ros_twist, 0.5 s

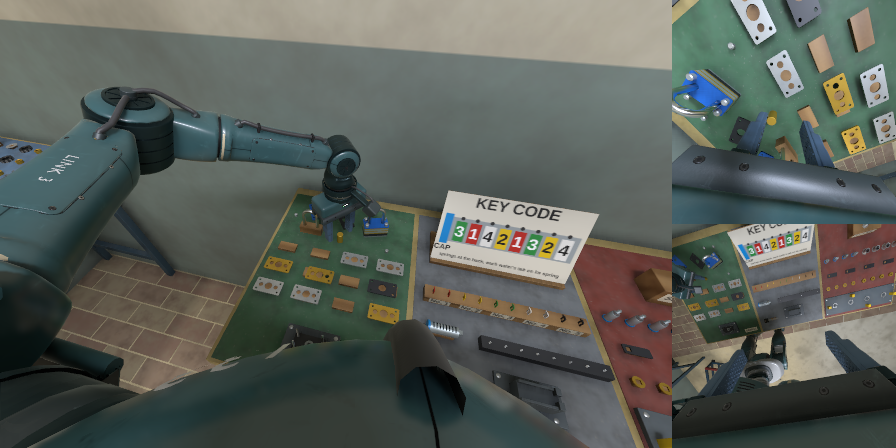R 336 -245 1371, 0 0 -100, 0 -100 0, 110. L 511 114 924, 0 0 -100, -74 67 0, 46. Base. Head 14 48. Camera 106 19 1410, 65 16 -74, 24 -97 0

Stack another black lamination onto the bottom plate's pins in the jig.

right_twist: {linear: {x: 0.000, y: 0.000, z: 0.000}, angular: {x: 0.00, y: 0.00, z: 0.00}}
right_gripper: {position: 0.110}
left_twist: {linear: {x: 0.182, y: 0.002, z: -0.047}, angular: {x: -0.01, y: 0.01, z: -0.43}}
left_gripper: {position: 0.046}
cmd_vel: {linear: {x: 0.000, y: 0.000}, angular: {z: 0.000}}
head: {pan: 0.00, tilt: 0.00}
